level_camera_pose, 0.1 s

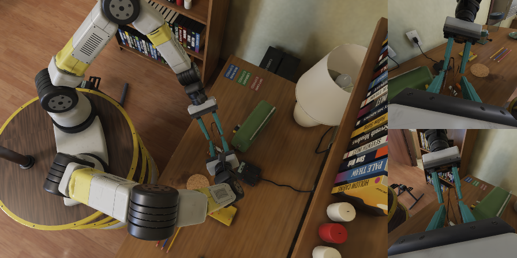R 120 1028 310, -6 56 82, 91 -31 28, 39. L 108 1029 348, 41 56 -72, -91 31 -28, 48. Camera 1188, 2 94 34, 100 -2 0
R530757328494556582591469528039 L527757337541556428409531472048

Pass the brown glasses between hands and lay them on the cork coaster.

R530757328494556582591469528037 L527757337541556428409531472045
